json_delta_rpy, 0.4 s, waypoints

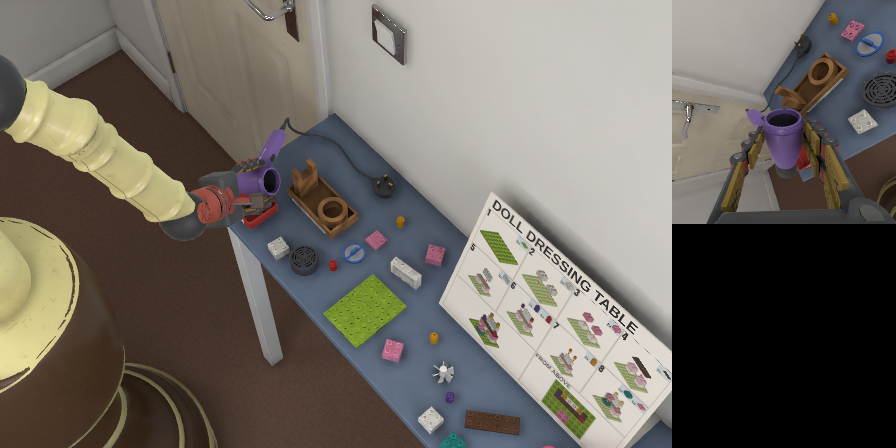R 491 -249 936, 76 8 -65, -55 -46 -70, 56. Base. Camera -242 -983 2392, 42 32 -85, 54 -84 -5

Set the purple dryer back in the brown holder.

{"arm": {"position": {"x": 10.9, "y": -71.1, "z": 7.1}, "rotation": {"roll": -17.2, "pitch": -3.9, "yaw": 21.2}, "grip": 0.36}, "base": {"forward": -0.1, "left": 0.7, "turn_left": 0.0}}
